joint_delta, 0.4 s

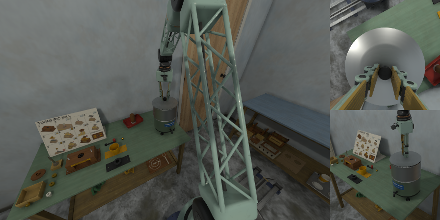R joints 16 33 93 0 54 19, 796 -221 1110, 0 0 -100, 58 82 0, 32. Torso joints 143. Camera 57 169 1588, 71 -38 -59, -47 -88 0

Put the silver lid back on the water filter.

R500506504501491500489
